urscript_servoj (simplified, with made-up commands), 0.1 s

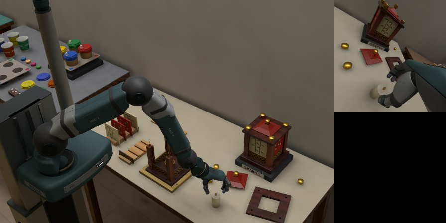R joints -47 59 103 -18 0, 439 426 87, -1 0 -100, 69 73 -1, 50, tips 15 14 124, 24 79 126, 6 79 125. Torso joints 753. Base. Camera 1090 -585 1361, -53 61 -59, 79 61 -7
servoj([-0.8171, 1.0254, 1.7918, -0.3138, 0.0026])
rq_move(122)
set_thumb([0.015, 0.014, 0.124])
set_index([0.024, 0.079, 0.126])
set_middle([0.006, 0.079, 0.125])
set_torso([0.753])
set_base([0.000, 0.000, 0.0000])

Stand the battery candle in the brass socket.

servoj([-0.8169, 1.0345, 1.7935, -0.3338, 0.0004])
set_base([0.000, 0.000, 0.0006])
